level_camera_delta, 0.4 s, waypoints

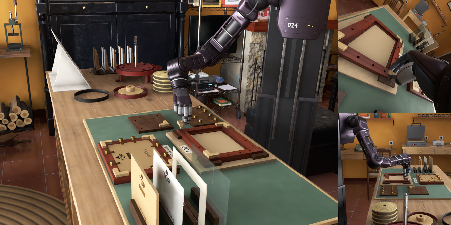R 68 488 1230, 0 100 -1, 20 -1 -98, 9, tips 12 27 104, 20 49 106, 6 50 105, -8 36 47, -18 35 43. Base. Camera 568, 1 35 94, 100 -2 0

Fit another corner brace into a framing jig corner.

R511510492501479500491t501513495i499493497m500494498r500500500l500500500 B500500500
